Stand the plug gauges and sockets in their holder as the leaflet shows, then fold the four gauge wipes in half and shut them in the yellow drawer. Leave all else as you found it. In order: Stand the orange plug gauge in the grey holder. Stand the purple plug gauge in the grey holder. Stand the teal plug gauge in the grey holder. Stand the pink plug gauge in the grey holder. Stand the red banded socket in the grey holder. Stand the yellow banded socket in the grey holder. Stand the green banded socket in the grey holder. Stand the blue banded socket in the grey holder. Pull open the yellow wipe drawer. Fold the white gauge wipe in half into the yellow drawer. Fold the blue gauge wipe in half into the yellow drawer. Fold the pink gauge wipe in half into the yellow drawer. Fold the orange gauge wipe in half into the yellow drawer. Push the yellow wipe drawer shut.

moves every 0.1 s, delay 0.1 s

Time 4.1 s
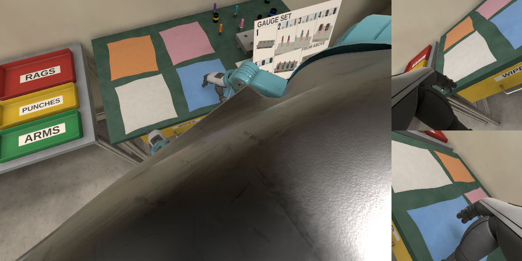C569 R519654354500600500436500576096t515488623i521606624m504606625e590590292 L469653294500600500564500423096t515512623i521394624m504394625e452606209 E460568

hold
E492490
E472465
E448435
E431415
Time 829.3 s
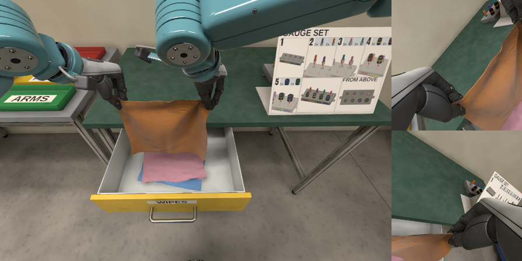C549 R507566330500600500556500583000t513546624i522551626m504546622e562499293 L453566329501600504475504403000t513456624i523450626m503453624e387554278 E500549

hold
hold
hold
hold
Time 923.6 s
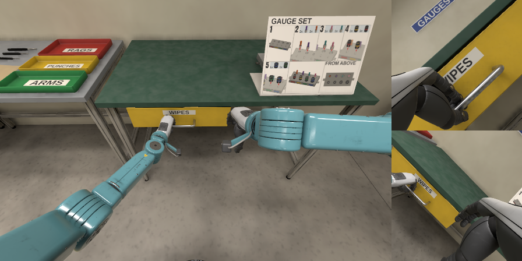C549 R529596330498599516490483598082t516499625i521595626m504595626e605553287 L472643384508575566491566426001t514468625i522451625m505452622e439598272 E500549

Lt501499499i500496500m500496500
Lt501505499i500486501m500489502
Lt501513500i500485501m500483503
Lt501513500i499485501m499485503
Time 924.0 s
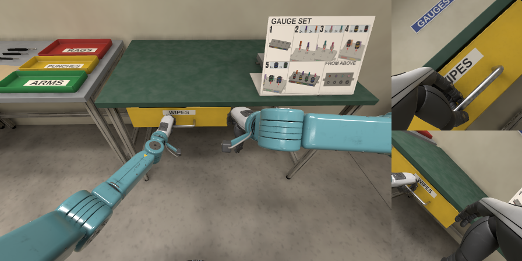C549 R529597330498599516490483598082t516499625i521595626m504595626e605553287 L472643384508575566491566426012t514470624i522442625m505444623e439598272 E500549

Lt501506500i499491500m499490501
Lt500499500m499494501
Lm500494501
L499496498e494502497
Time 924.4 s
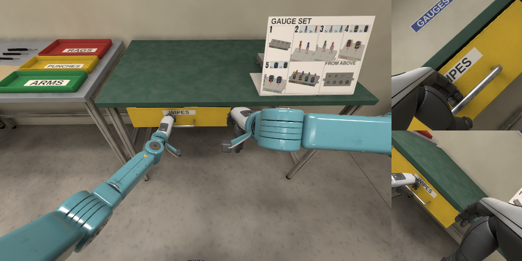C549 R529597330498599516490483598082t516499625i521595626m504595626e605553287 L472644384508575565491566425031t515478624i521430625m504433624e439599272 E500549

L498488492m500494502e485506491
L497484487m499495501e477507487
L497483484m500499500
L497481481499501500500t500506500i500493500m500495499
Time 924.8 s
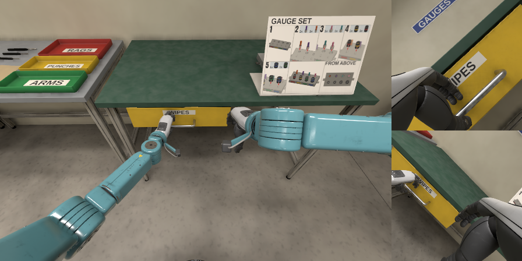C549 R529596330498599517490483598082t516499625i521595626m504595626e605553287 L471639380508575565491566425033t515477624i521430625m504427626e431601267 E500549

L496479476497501500500t500512500i500488500m500490500
L494477472495501501500t500516500i500484500m500486500
L494478470494502501500t500518500i500483500m500484500
L494478470494502501500t500513500i500487500m500488500
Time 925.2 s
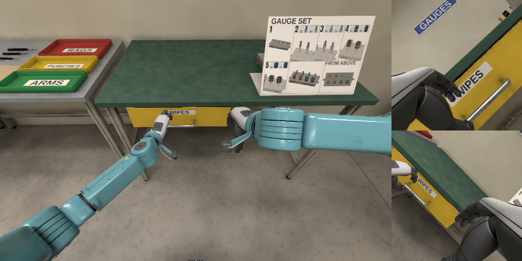C549 R529596330498599516490483598082t516499625i521595626m504595626e605553287 L470630369508578562489562422059t515490624i521416625m504416625e416600262 E500549

L494477470494502501500
L492478471494502501500m500497500e469487494
L488480472495502500500e469485494
L485481474495502500500
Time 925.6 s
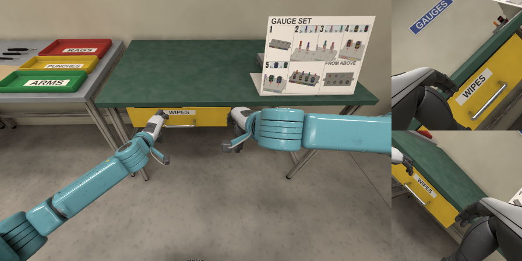C549 R529596330498599517490483598082t516499625i521595626m504595626e605553287 L467621356509583555486555418079t515500624i521406625m504406625e403595259 E500549

L484481475495502501500
L484481476495502501500
L485481475495502501500
L485481475495502501500
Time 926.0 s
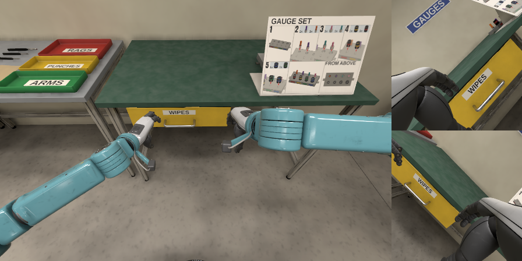C549 R529597330498599516490483598082t516499625i521595626m504595626e605553287 L461613345510587548482549415080t515500624i521406625m504406625e392589255 E500549

L485482475494502501500
L488486481495502501500
L494492491
hold
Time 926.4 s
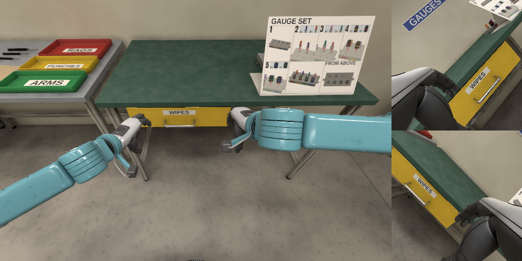C549 R529596330498599517490483598082t516499625i521595626m504595626e605553287 L455607336510590542479543412080t515500624i521406625m504406625e385582253 E500549

hold
hold
hold
hold
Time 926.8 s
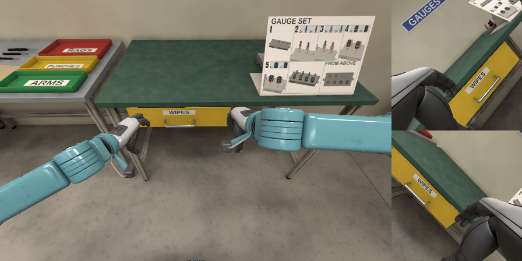C549 R529596330498599516490483598082t516499625i521595626m504595626e605553287 L455607335510590542479543412080t515500624i521406625m504406625e385582253 E500549

hold
hold
hold
hold
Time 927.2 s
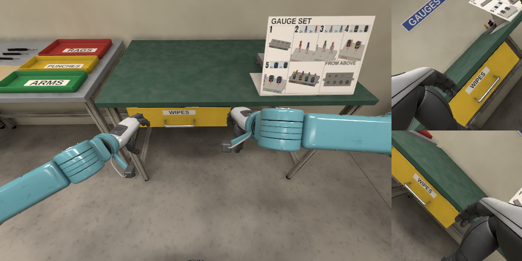C549 R529596330498599517490483598082t516499625i521595626m504595626e605553287 L455607335510590542479543412080t515500624i521406625m504406625e385582253 E500549

done
